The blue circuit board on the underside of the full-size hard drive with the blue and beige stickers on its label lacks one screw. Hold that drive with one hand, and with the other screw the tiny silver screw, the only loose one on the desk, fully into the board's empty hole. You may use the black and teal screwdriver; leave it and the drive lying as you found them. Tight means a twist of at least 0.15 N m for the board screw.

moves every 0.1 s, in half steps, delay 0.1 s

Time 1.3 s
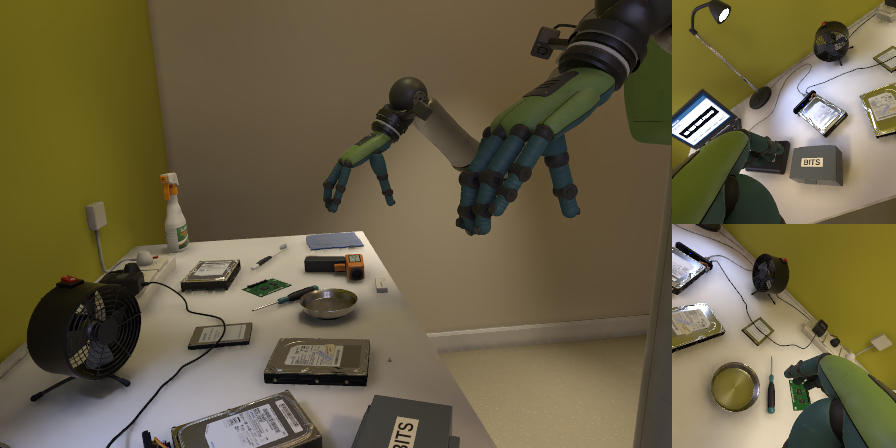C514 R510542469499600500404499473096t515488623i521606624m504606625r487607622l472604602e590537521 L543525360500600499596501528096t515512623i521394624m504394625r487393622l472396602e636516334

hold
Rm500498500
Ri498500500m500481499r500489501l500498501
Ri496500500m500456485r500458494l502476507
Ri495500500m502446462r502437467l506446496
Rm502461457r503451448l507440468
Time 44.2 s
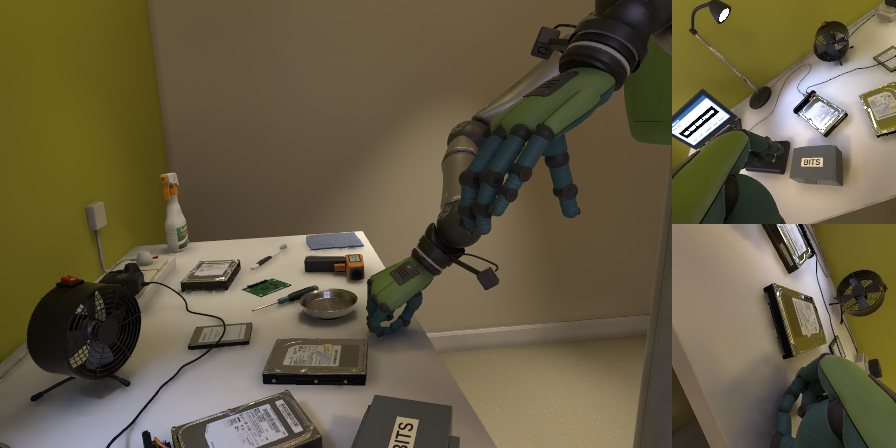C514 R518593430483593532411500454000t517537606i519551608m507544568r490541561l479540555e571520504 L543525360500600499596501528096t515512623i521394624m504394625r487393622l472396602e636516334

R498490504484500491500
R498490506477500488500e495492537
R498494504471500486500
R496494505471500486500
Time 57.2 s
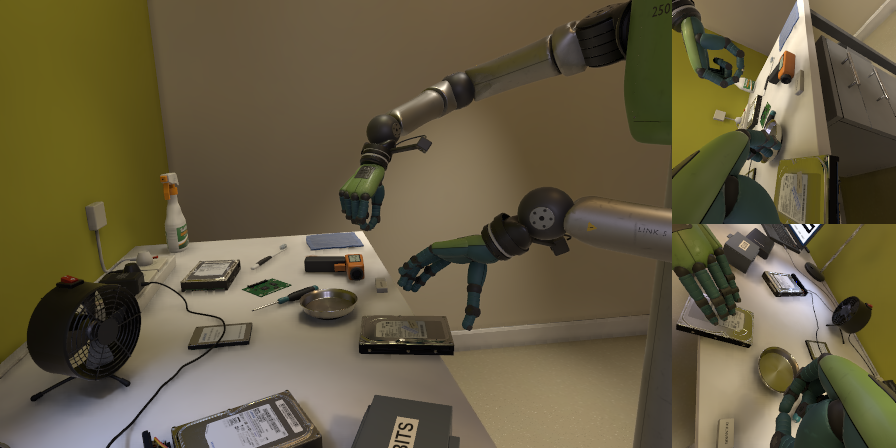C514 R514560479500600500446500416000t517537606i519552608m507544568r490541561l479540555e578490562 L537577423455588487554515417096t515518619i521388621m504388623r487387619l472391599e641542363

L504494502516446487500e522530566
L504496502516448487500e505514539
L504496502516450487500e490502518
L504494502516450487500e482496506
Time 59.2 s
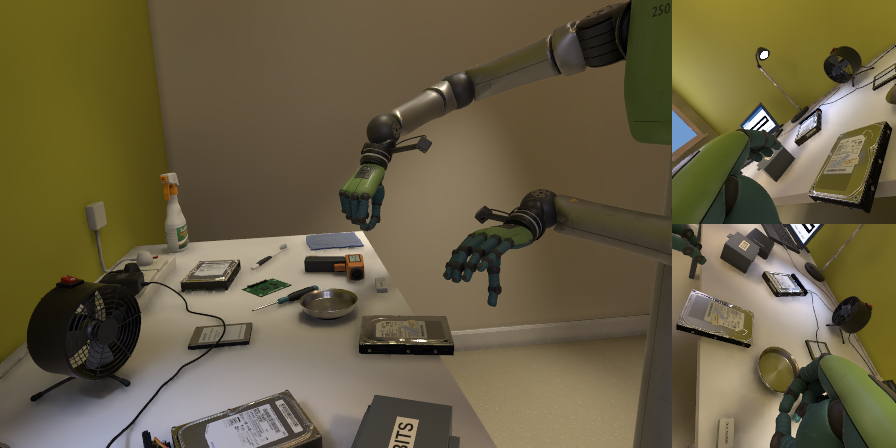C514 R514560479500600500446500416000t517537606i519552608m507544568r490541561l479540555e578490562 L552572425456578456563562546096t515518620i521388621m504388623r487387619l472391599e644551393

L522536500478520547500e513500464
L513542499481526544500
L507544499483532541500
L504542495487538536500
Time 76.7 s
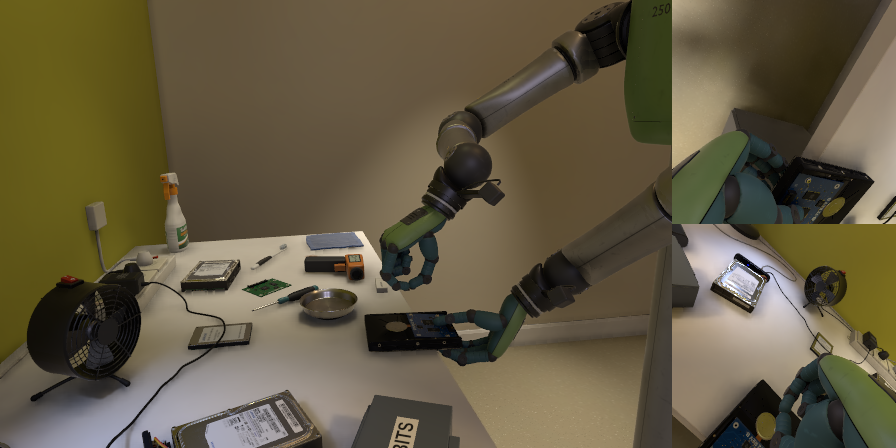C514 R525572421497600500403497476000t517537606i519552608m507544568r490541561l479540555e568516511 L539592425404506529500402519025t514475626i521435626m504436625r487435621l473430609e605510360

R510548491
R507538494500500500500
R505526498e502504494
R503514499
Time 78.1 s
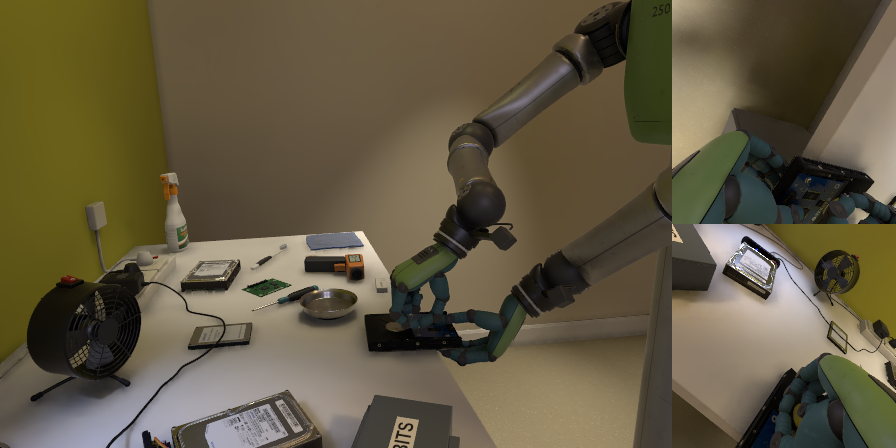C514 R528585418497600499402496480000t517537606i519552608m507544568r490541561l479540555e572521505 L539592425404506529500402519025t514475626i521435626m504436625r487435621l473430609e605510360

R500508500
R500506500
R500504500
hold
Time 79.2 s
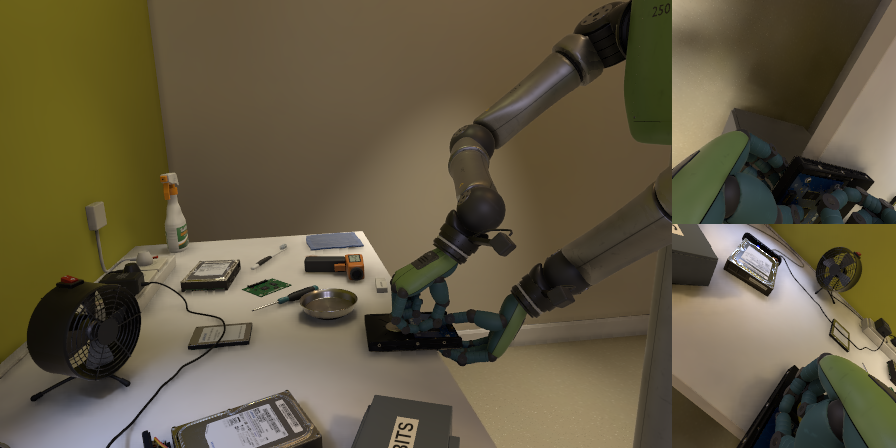C514 R528587418497600499402497480000t517537606i519552608m507544568r490541561l479540555e573522505 L539592425404506529500402519025t514475626i521435626m504436625r487435621l473430609e605510360

hold
R500502500
hold
hold
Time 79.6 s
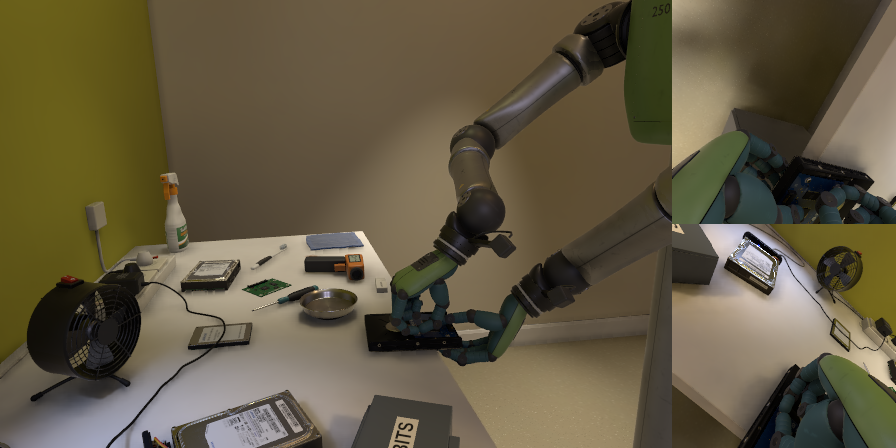C514 R528588418497600499402497480000t517537606i519552608m507544568r490541561l479540555e573522505 L539592425404506529500402519025t514475626i521435626m504436625r487435621l473430609e605510360

hold
hold
R500502500
hold
hold
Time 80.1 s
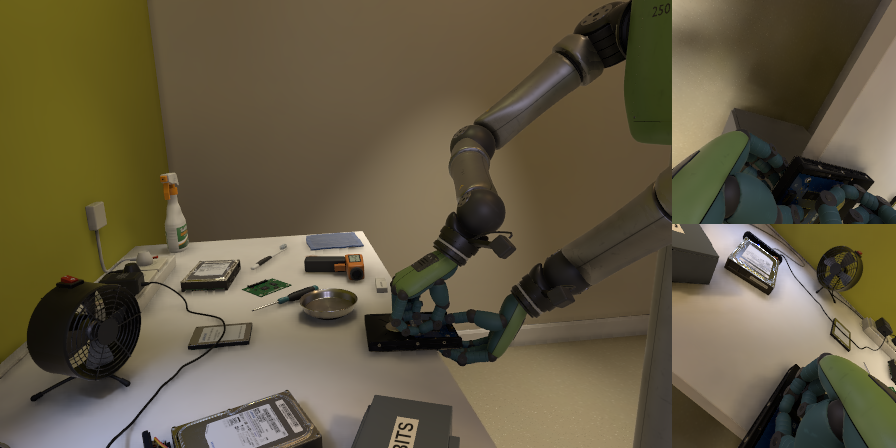C514 R528588418497600499402497480000t517537606i519552608m507544568r490541561l479540555e573522505 L539592425404506529500402519025t514475626i521435626m504436625r487435621l473430609e605510360

hold
Rt501501499i500499499
Rt500499500i500499500
Ri500501500
Rt500498500i500502500
Rt500497500i500503500
Ri499506500m500500502r500500501l500500501
Rt500499500r500500502l500500502
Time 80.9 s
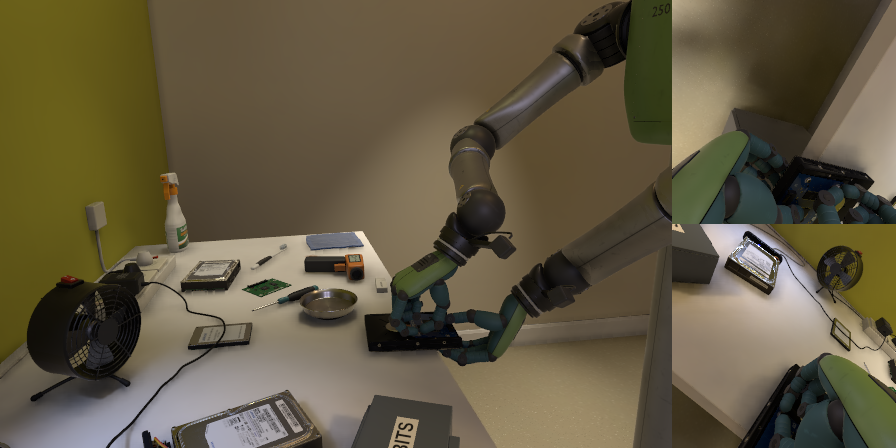C514 R528588418497600499402497480000t517534606i519554608m507544568r490541561l479540555e573522505 L539592425404506529500402519025t514475626i521435626m504436625r487435621l473430609e605510360

Rt500502500m500500502r500499503
Rm500500502r500499503l500500502
Rm500500502
Rm500500502r500500502l500500501
Rm500500502l501499501
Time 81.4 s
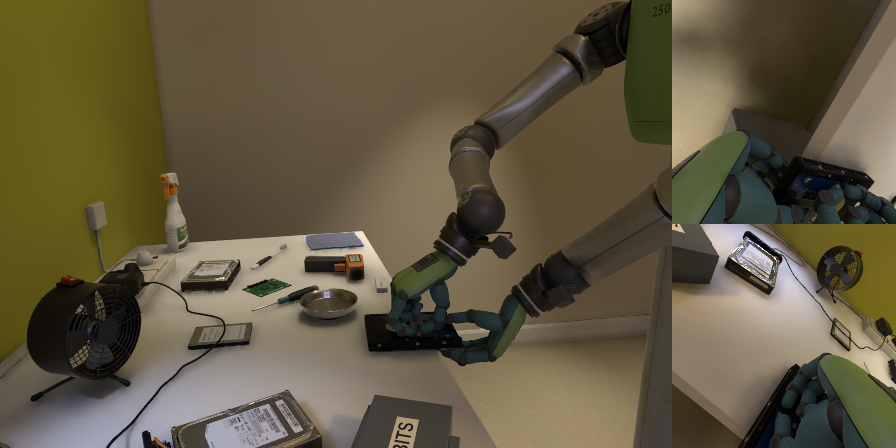C514 R528588418497600499402497480000t517536606i518558608m507543572r491540565l478540558e573522505 L539592425404506529500402519025t514475626i521435626m504436625r487435621l473430609e605510360

Rm500500502
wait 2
R500498500
R500494500
R500490500
R500486500
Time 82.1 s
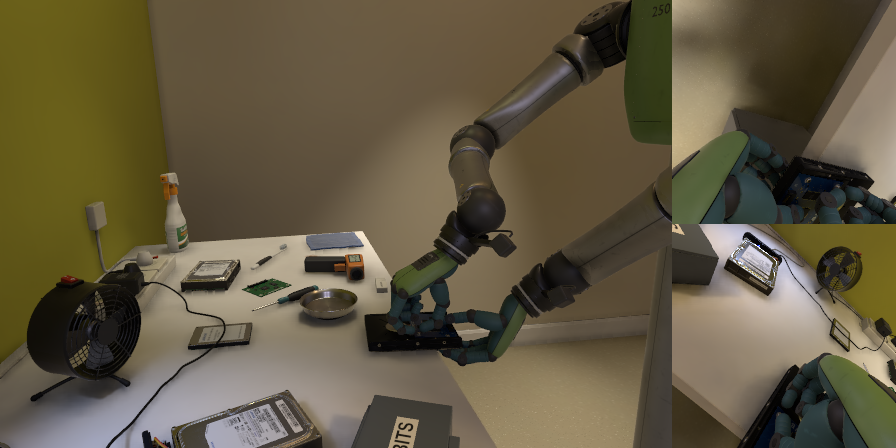C514 R528587418497600499402496480000t517536606i518559608m507543574r491540566l479539559e573522505 L539592425404506529500402519025t514475626i521435626m504436625r487435621l473430609e605510360

R498480499
R494474500
R488472497
R483470495
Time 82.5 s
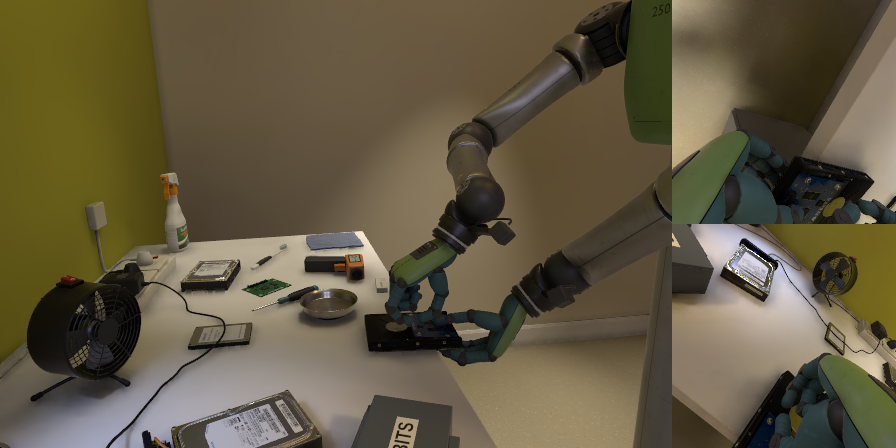C514 R527582418497600499402496480000t517536606i518559608m507543574r491540566l479539559e572521506 L539592425404506529500402519025t514475626i521435626m504436625r487435621l473430609e605510360

R482466492
R483466495e486480496
R484472496e486480496
R486476496
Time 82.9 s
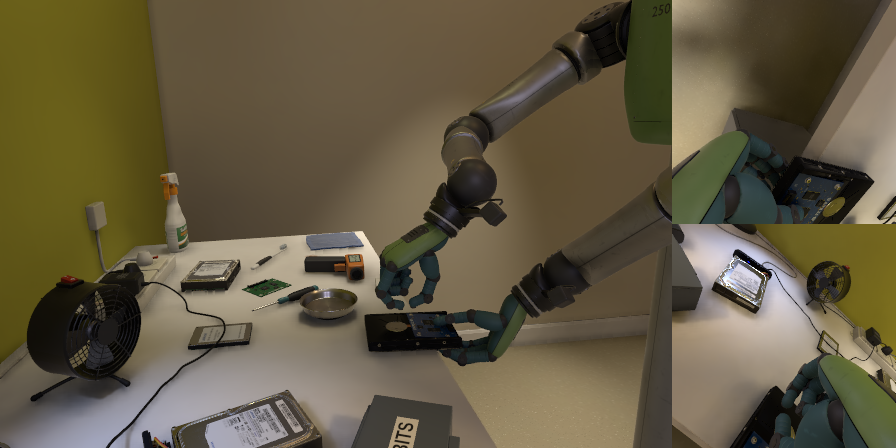C514 R523575417496600499402496480000t517536606i518559608m507543574r491540566l479539559e569517505 L539592425404506529500402519025t514475626i521435626m504436625r487435621l473430609e605510360

R489480495
R490484498
R494490500
R496494500
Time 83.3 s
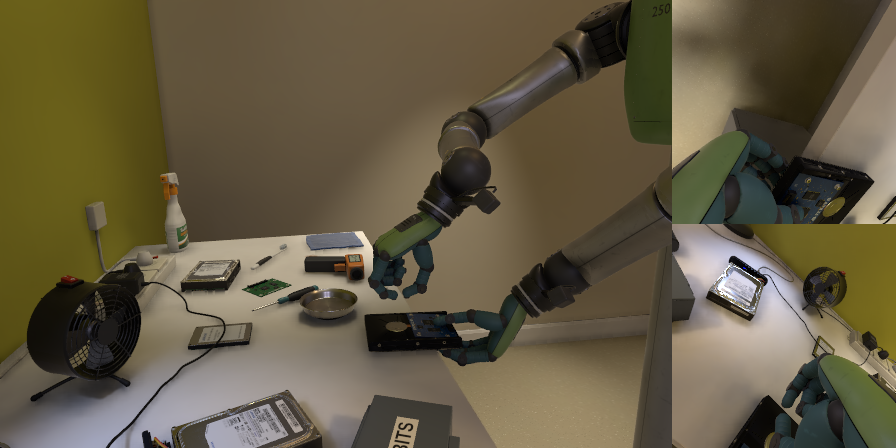C514 R521571416496600499402496480000t517536606i518559608m507543574r491540566l479539559e568515504 L539592425404506529500402519025t514475626i521435626m504436625r487435621l473430609e605510360

hold
hold
hold
L503502497
L507500494
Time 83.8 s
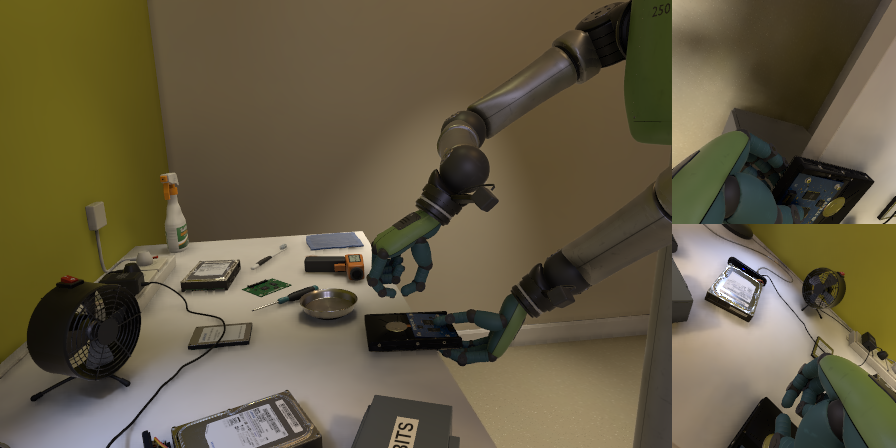C514 R521571416496600499402496480000t517536606i518559608m507543574r491540566l479539559e568514504 L539592425404506529500402519025t514475626i521435626m504436625r487435621l473430609e605510360

L508500497
L506502500
L503502503
L500502504
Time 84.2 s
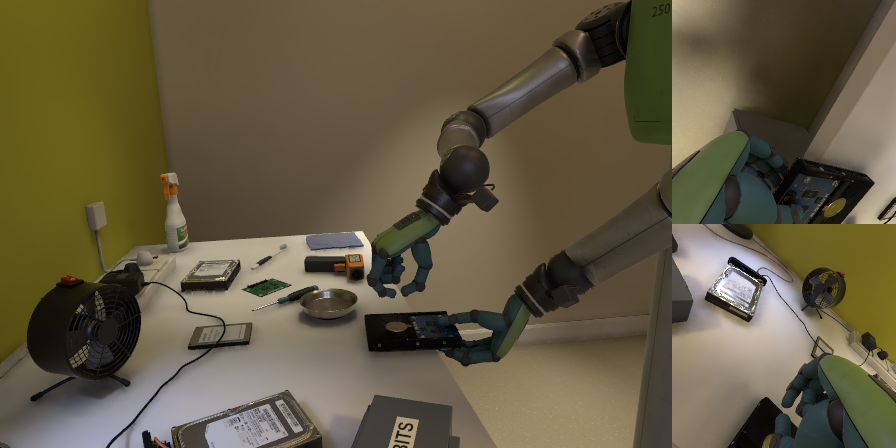C514 R521571416496600499402496480000t517536606i518559608m507543574r491540566l479539559e568514504 L541592424404506529500402519024t514474626i521435626m504436625r487435621l473430609e605510359

L498502506
hold
L496502500
hold
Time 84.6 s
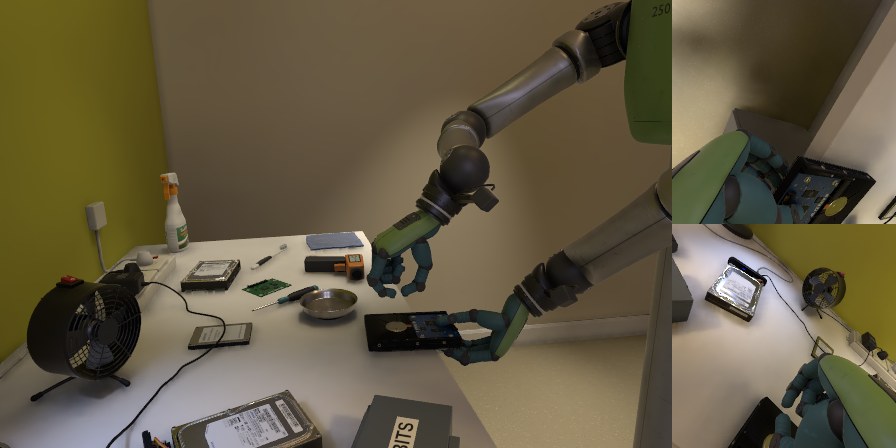C514 R521571416496600499402496480000t517536606i518559608m507543574r491540566l479539559e568514504 L540592425404506529500402519024t515474626i521435626m504436625r487435621l473430609e605510360

L496500498
L498500495
L500502494
L503502497
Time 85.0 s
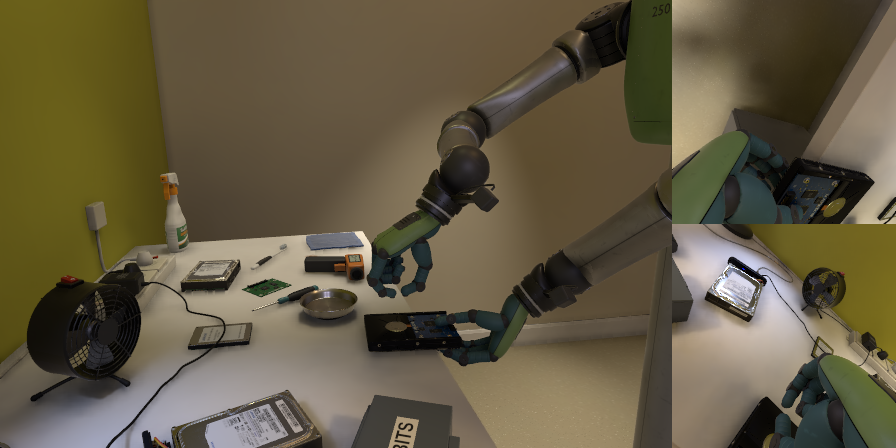C514 R521571416496600499402496480000t517536606i518559608m507543574r491540566l479539559e568514504 L540592424404506529500402519024t514474626i521435626m504436625r487435621l473430609e605510360

Lt500496499
L501500503
hold
Lt500496500
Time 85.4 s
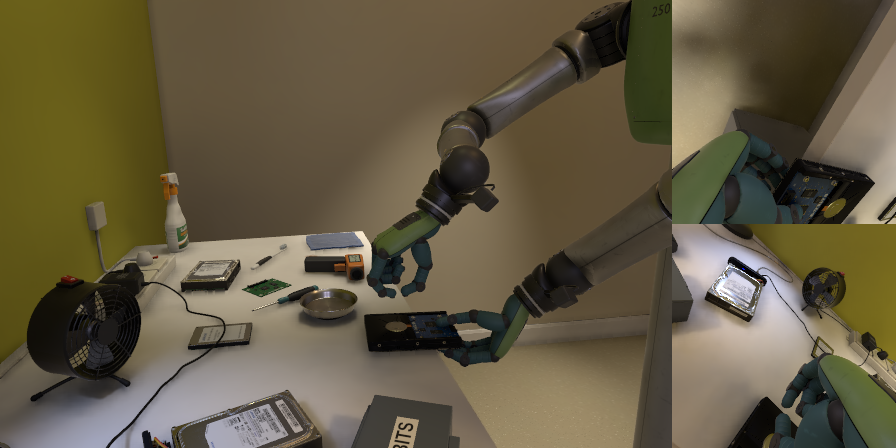C514 R521571416496600499402496480000t517536606i518559608m507543574r491540566l479539559e568514504 L540592424404506529500402519024t514474626i521435626m504436625r487435621l473430609e605510360

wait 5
Lt501492498i500508499m500510496r500506500l500507500
Lt504476494i500512497m500511495
Lt504475493i500511496m500511495r500507500
Li500511496m501509496r501508499l500502500
